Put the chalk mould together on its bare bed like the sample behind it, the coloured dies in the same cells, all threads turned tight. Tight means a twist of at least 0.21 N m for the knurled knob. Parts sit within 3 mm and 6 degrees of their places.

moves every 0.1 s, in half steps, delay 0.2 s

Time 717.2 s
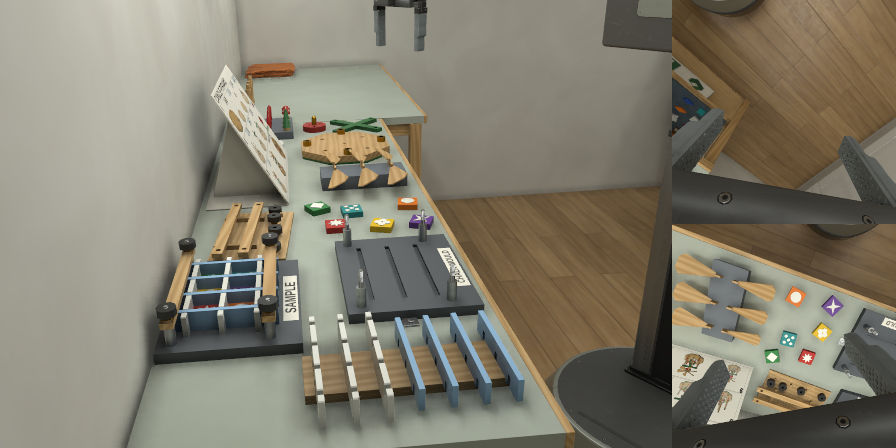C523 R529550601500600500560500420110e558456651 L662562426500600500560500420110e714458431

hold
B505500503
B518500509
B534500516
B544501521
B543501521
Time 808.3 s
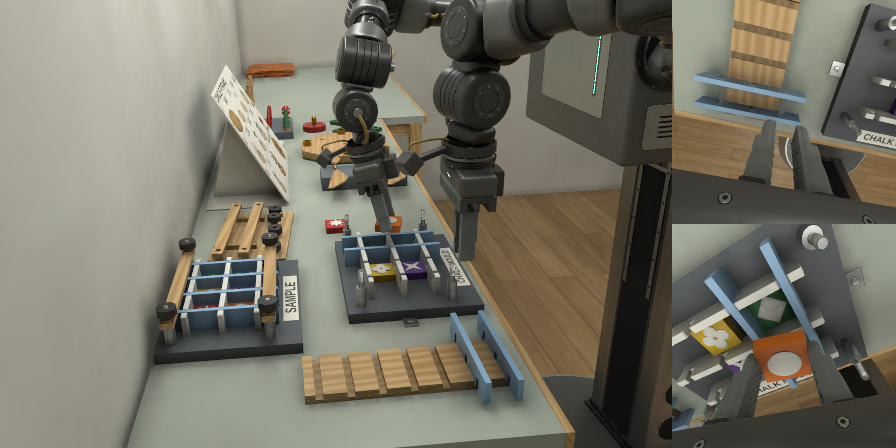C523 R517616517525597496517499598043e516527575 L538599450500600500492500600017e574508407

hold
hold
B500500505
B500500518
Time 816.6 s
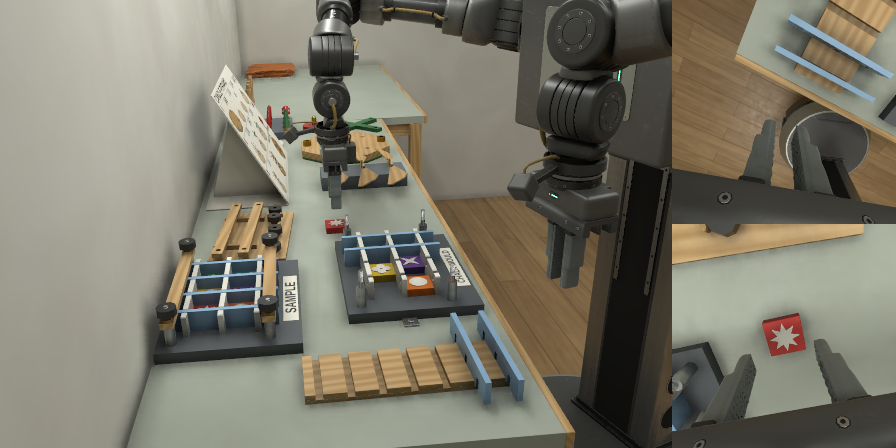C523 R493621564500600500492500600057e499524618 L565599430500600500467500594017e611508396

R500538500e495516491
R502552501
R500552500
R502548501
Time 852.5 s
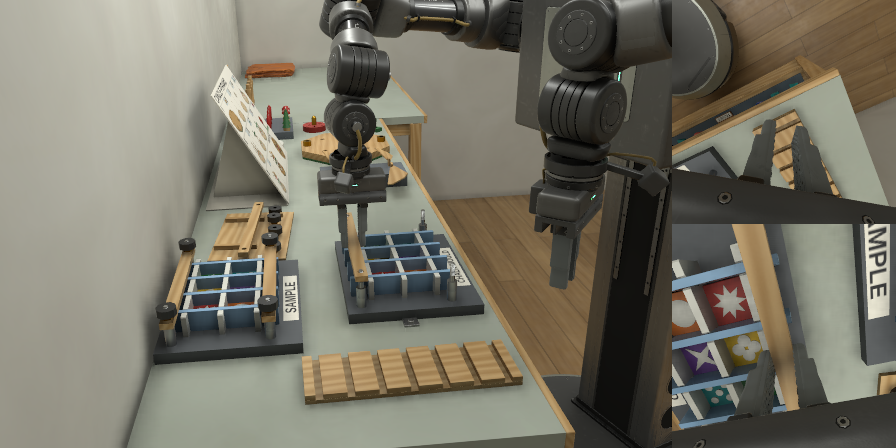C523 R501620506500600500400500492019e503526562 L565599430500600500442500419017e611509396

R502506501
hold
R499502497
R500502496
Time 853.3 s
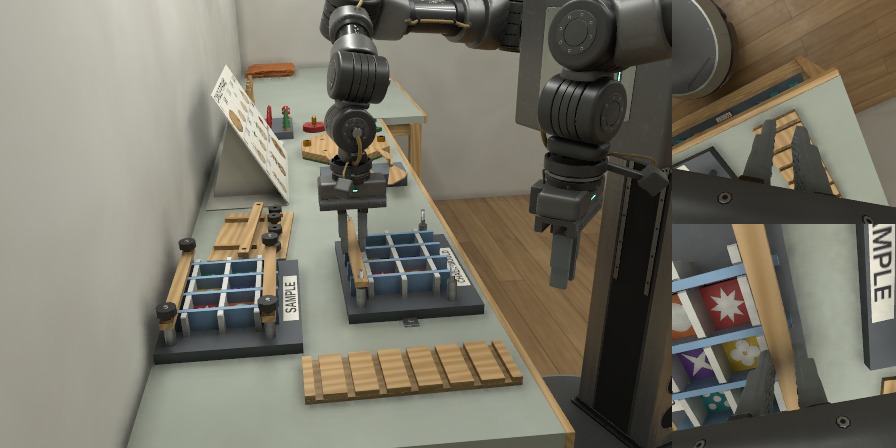C523 R501621505500600500400500492019e503528561 L565599430500600500442500419017e611509396

R499510502
R500508500
hold
hold
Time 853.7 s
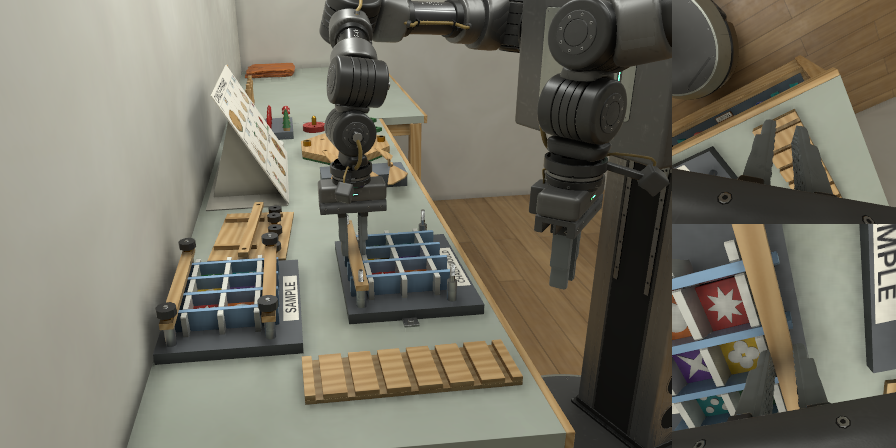C523 R501623505500600500400500492019e503529561 L565599430500600500442500419017e611509396

hold
hold
R499500502
R499502502
hold
hold
R499502502500500500510
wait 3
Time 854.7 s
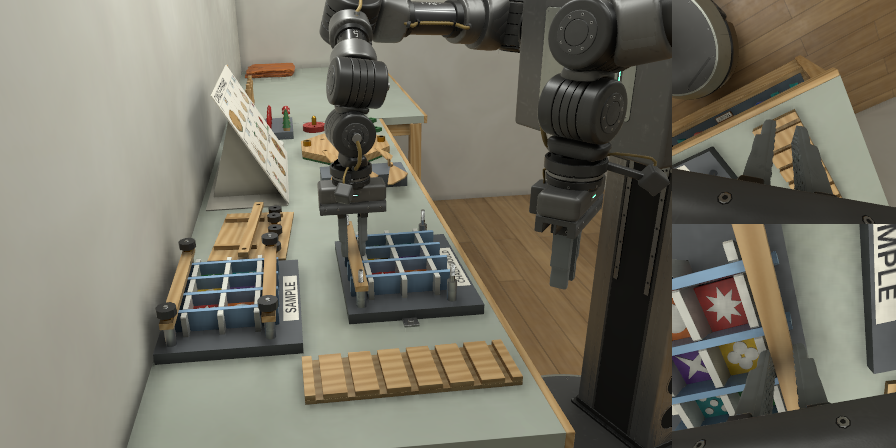C523 R501623506500600500400500492021e503529561 L565599430500600500442500419017e611509396

hold
hold
R500490500
R500476500
R480466513
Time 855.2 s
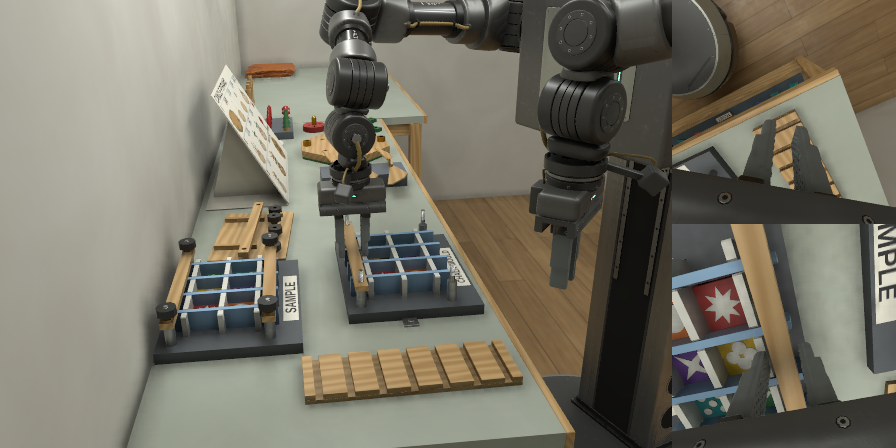C523 R501624506500600500400500492029e503529561 L565599430500600500442500419017e611509396

R447466536500502500500
R412474561500504500505
R391486576500504500500
R383494580500506500500
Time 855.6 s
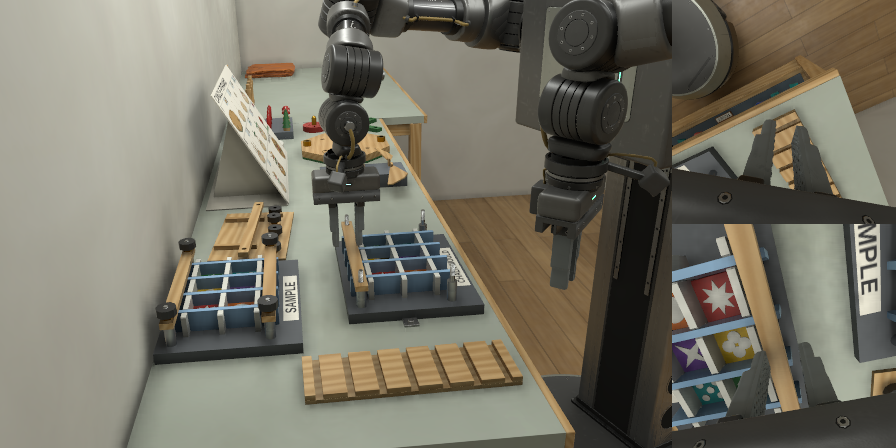C523 R494617510500600500400500493029e501525568 L565599430500600500442500419017e611509396

R380496581500506500500
R381494580500506500500
R381496580500506500500
R396496571
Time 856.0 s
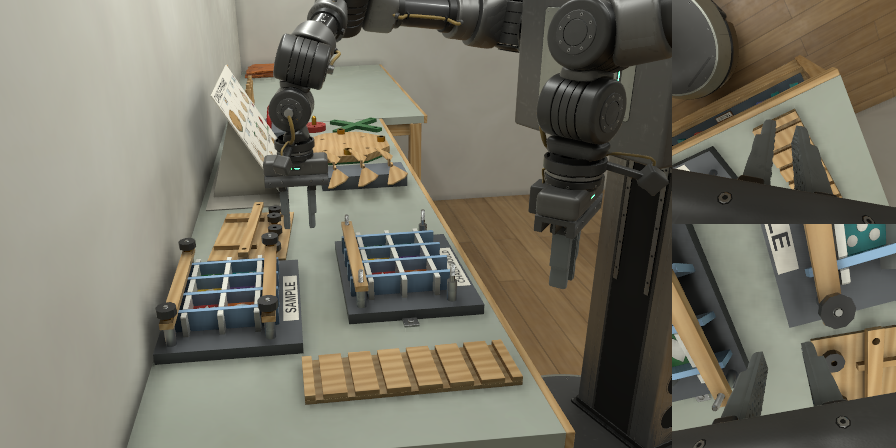C523 R471616526500600500400500497034e499525577 L565599430500600500442500419017e611509396

R413498560502504501500
R442498541
R473498518
R495498502499500502500
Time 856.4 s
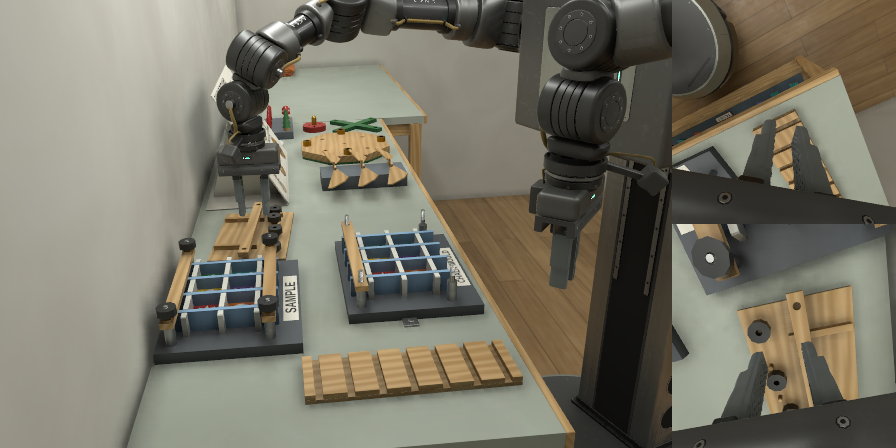C523 R451615539501600500400501500034e499528575 L565599430500600500442500419017e611509396

hold
hold
R499512520
R500526540
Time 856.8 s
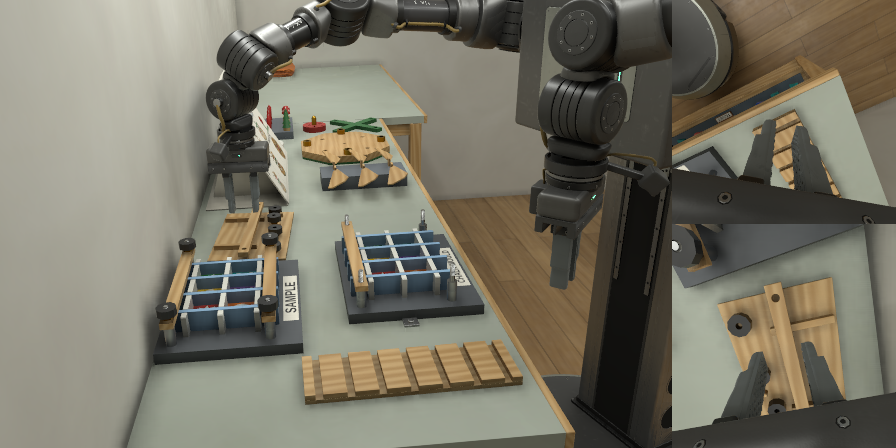C523 R449615541500600500400500500034e499528575 L565599430500600500442500419017e611509396

R500540563
R500546573501500498500
R500548569
R500546554
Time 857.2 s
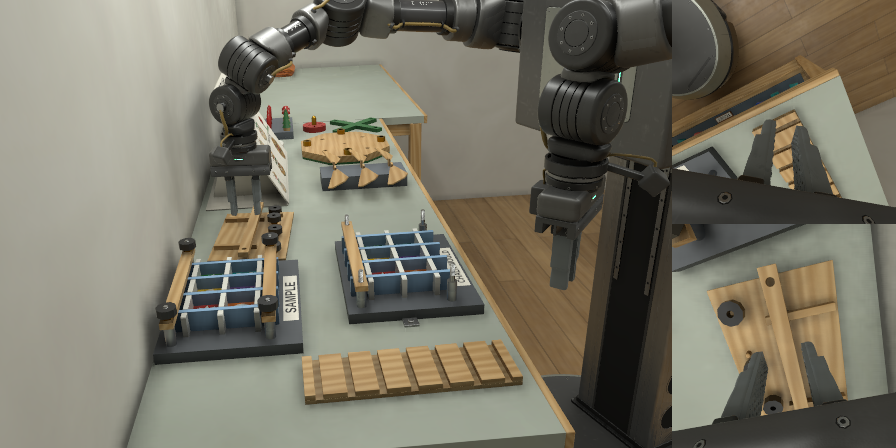C523 R449621549500600500400500500034e497530585 L565599430500600500442500419017e611509396

R501542530
R503538513
R501524503
hold
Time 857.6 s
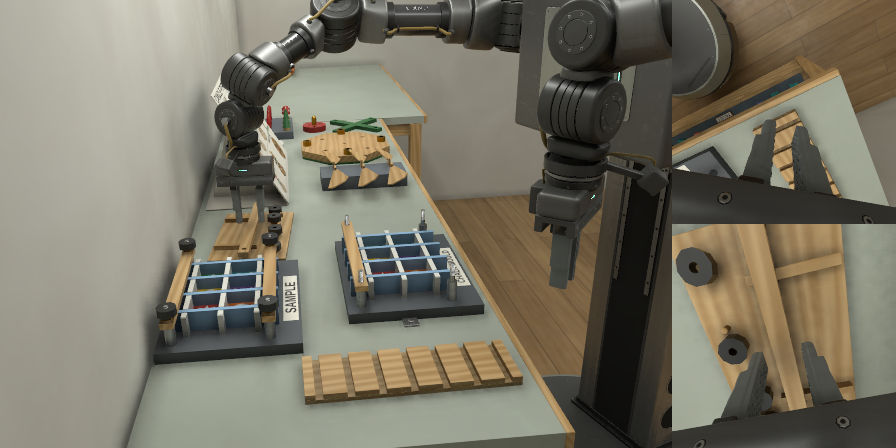C523 R449630558501600500400501500034e496535591 L565599430500600500442500419017e611509396

hold
R502500501500500500475
hold
R500500500
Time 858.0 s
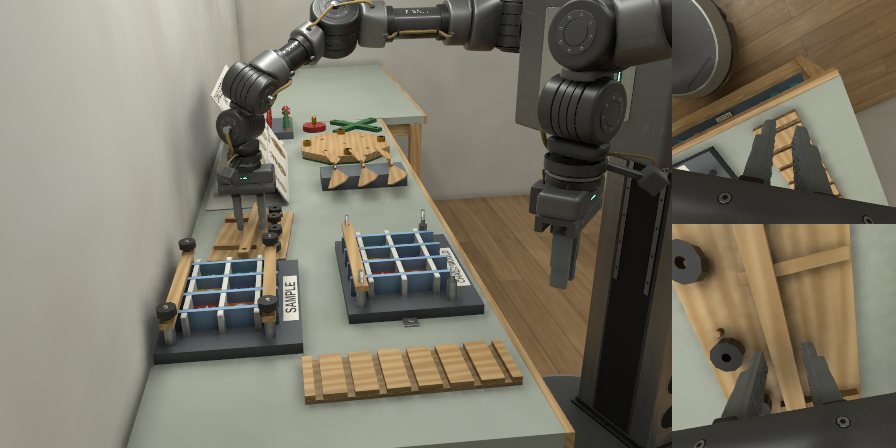C523 R449632558501600500400501500034e496536591 L565599430500600500442500419017e611509396

hold
hold
hold
R500474500
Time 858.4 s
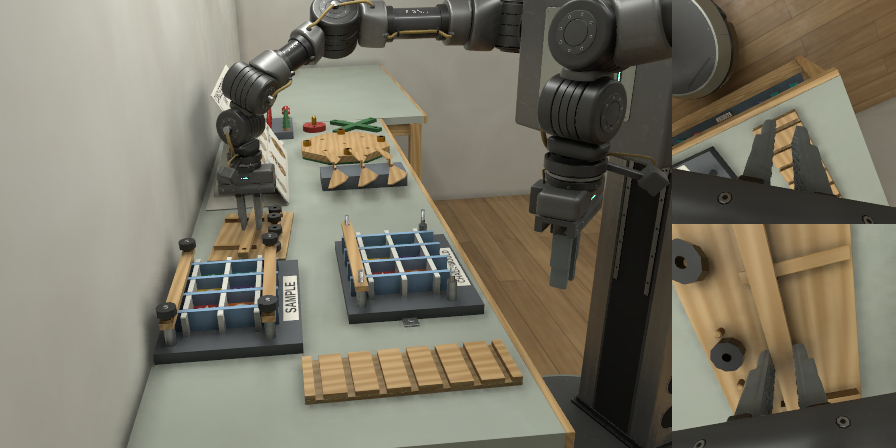C523 R450632558501600500400501500019e496536591 L565599430500600500442500419017e611509396

R503446499
R513412491
R534400481
R565418463500498500500e506444528
R595452447
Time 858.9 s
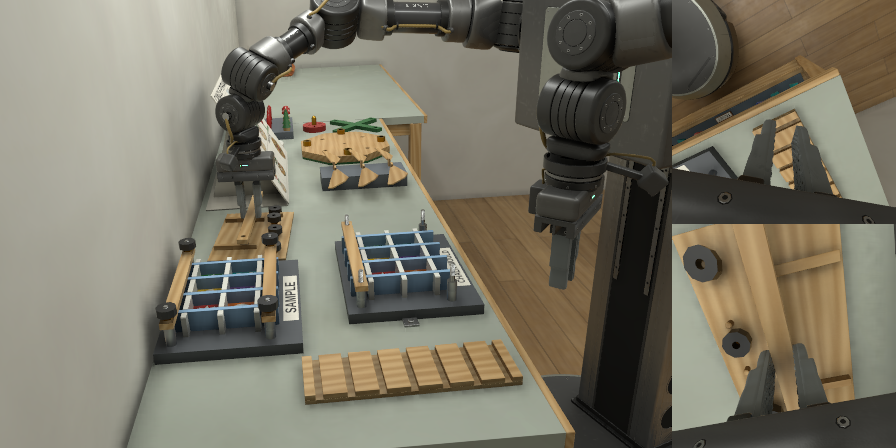C523 R451620557501600500400501500019e496526594 L565599430500600500442500419017e611509396

R613480437500496500500
R618492433
R619500434501496498500
R620502432e505484458
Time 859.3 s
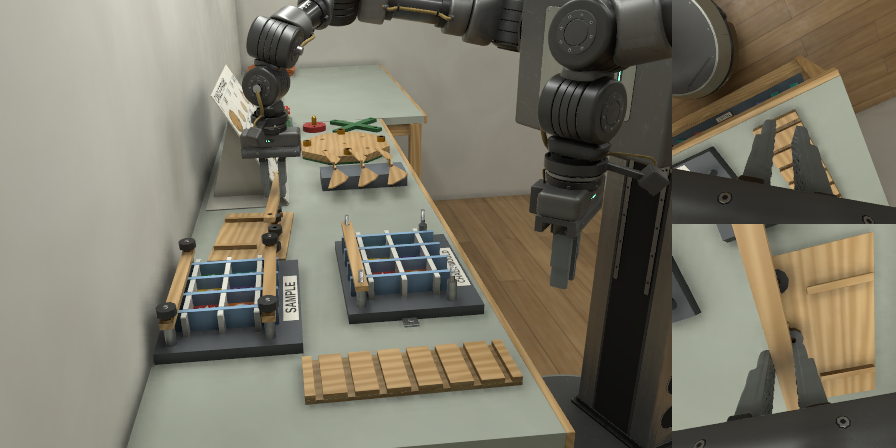C523 R470611547500600500400500498019e497521597 L565599430500600500442500419017e611509396

R618502431501496498500e508478448
R618500433e509484442
R618500433498496499500e509496436
R619500434
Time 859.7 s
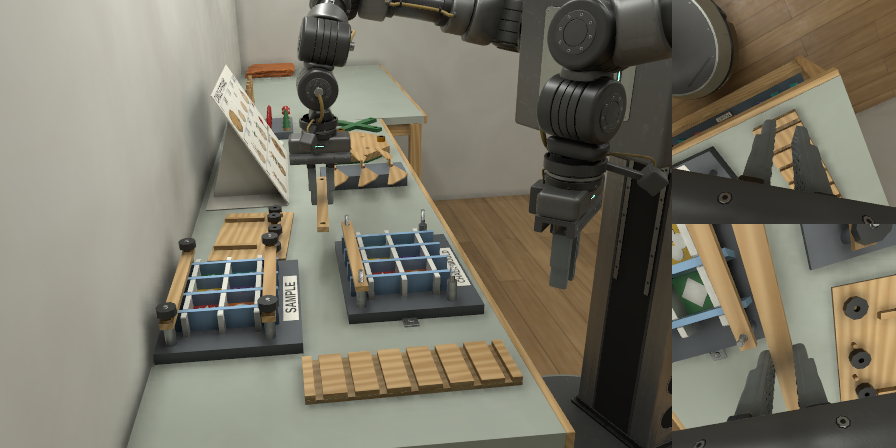C523 R493611533500600501400500496019e498518587 L565599430500600500442500419017e611509396

R617500435500496500500
R618500433
R616500432500496500500
R610502438
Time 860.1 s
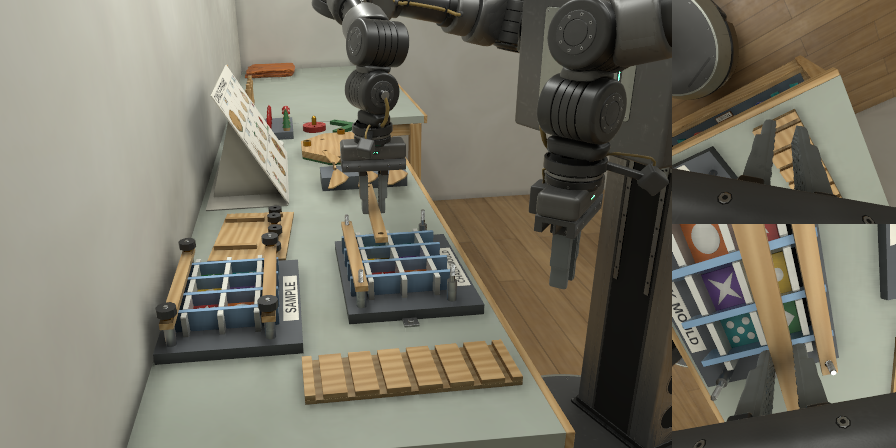C523 R516611520500600501400500494019e502518571 L565599430500600500442500419017e611509396

R582512456
R551520474
R519518489
hold
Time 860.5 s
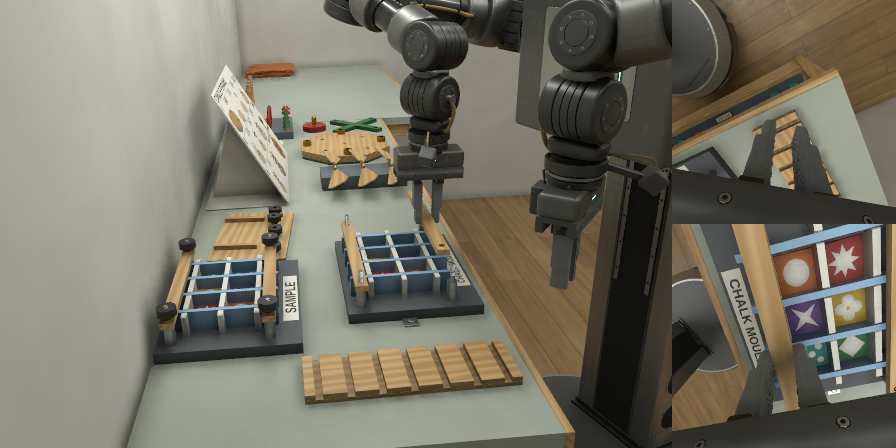C523 R536612509499600501400499492019e507520556 L565599430500600500442500419017e611509396

R500502500500498500500
hold
hold
R499502502
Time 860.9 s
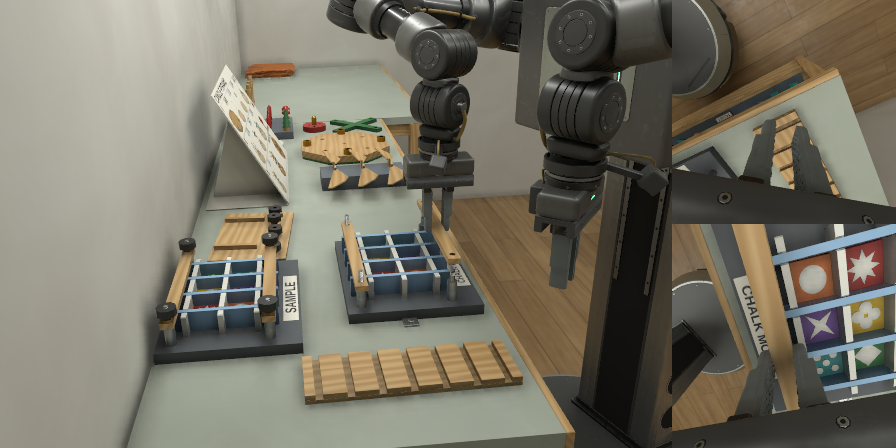C523 R537614508500600500400500492019e508521555 L565599430500600500442500419017e611509396

R499506502
R499510502
R500510500
R500510500
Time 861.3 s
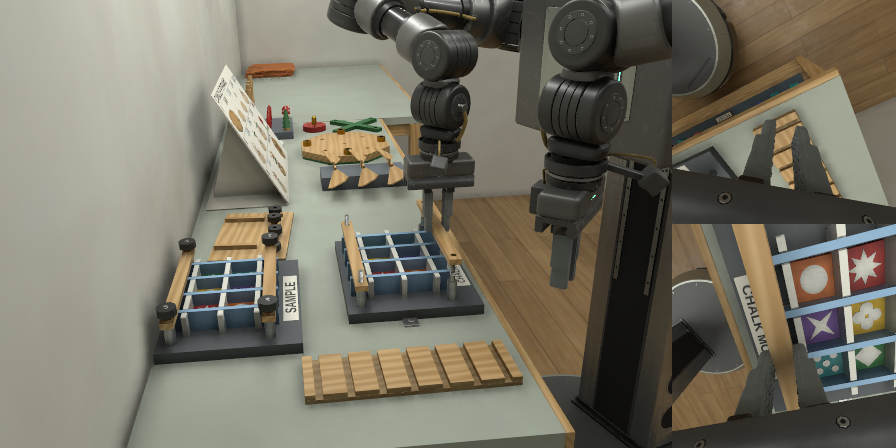C523 R537615509500600501400500492019e507522555 L565599430500600500442500419017e611509396

R501510498
R500510500
R500510500
R500510500
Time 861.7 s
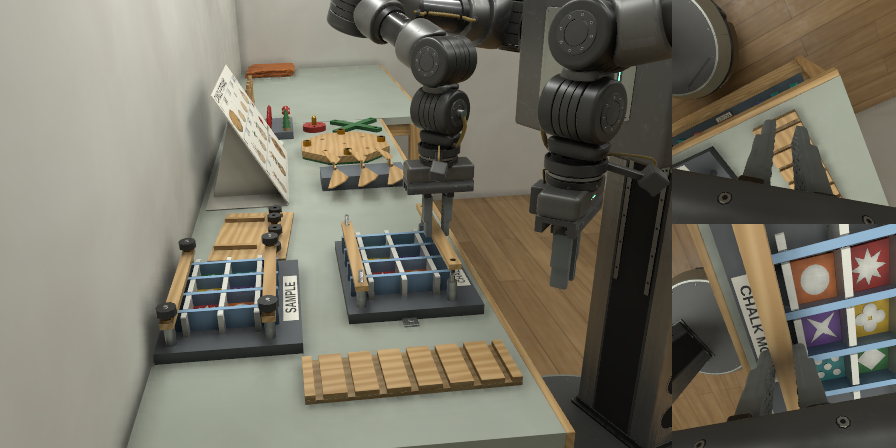C523 R537617508500600501400500492019e507524554 L565599430500600500442500419017e611509396

R500510500
R500510500
R501512503
R501510503
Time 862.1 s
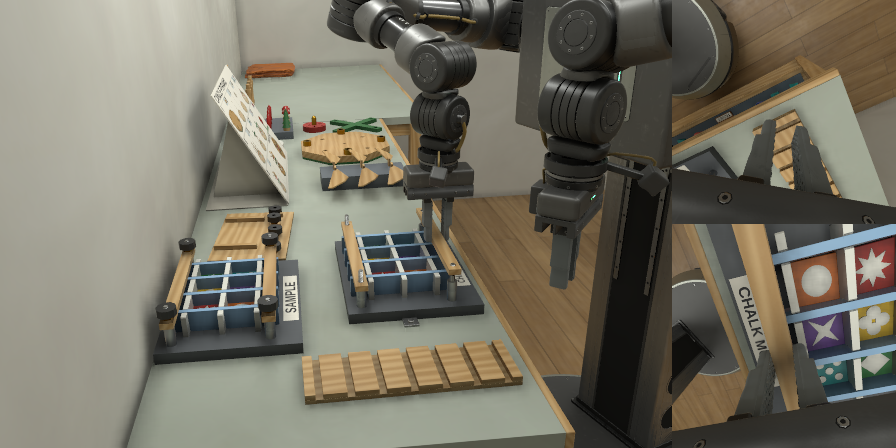C523 R537619508500600501400500492019e507525554 L565599430500600500442500419017e611509396

hold
R498502499
R500500496
R500502496
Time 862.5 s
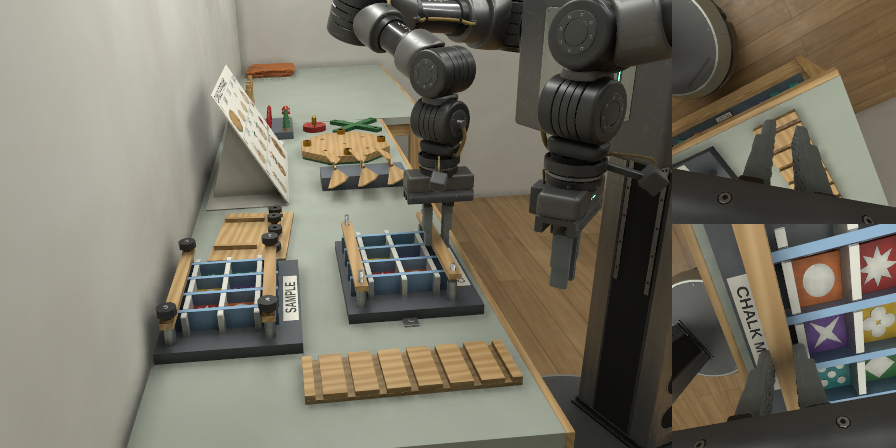C523 R537621509500600501400500492019e507527554 L565599430500600500442500419017e611509396

R501502498
R500504500e500498500
R500506500e501498498
R499508502
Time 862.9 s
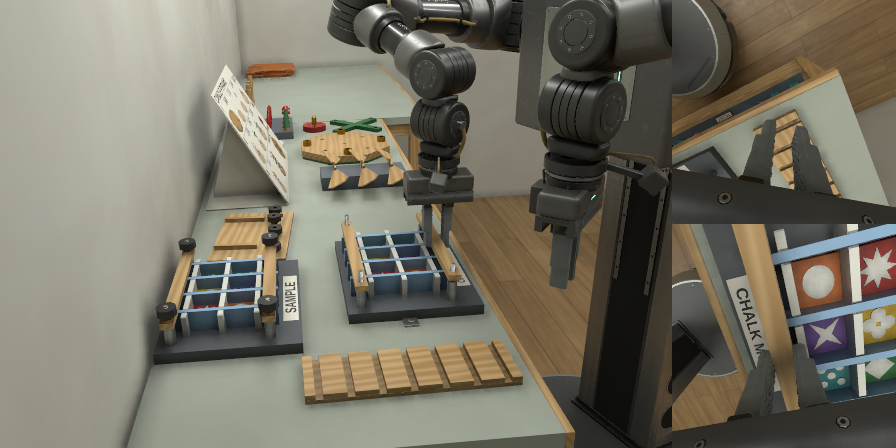C523 R537621508500600501400500492019e507527554 L565599430500600500442500419017e611509396

R502510501
R502510501
hold
hold
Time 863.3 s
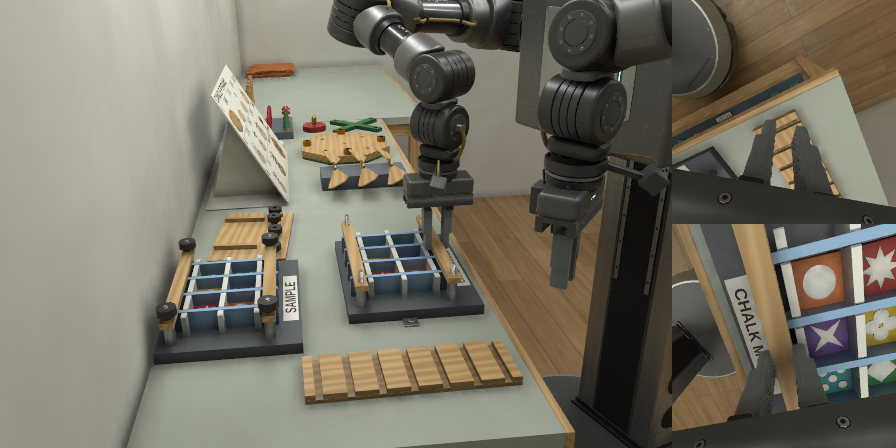C523 R537623508500600501400500492019e507528553 L565599430500600500442500419017e611509396

R499502502500500500510
hold
hold
hold
